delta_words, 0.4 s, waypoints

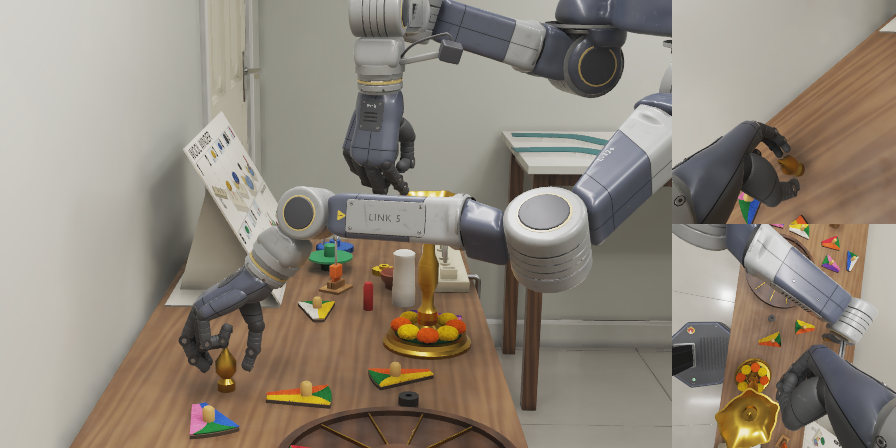R 92 289 1346, 34 76 56, -39 65 -65, 0, tips 25 48 82, 17 54 126, 6 44 79, -10 40 72, -23 38 64. L -144 508 1247, 0 100 0, 100 0 -9, 40, tips 15 -19 124, 24 -74 125, 6 -74 125, -10 -40 66, -21 -39 60. Base. Camera 1330, 0 25 97, 100 0 0

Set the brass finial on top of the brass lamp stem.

R right 0t497496499i501494498m500500496r500500495l501500496 L right 0 close 10t500495500i500505500m500505500r500500501l501500500 B500500500
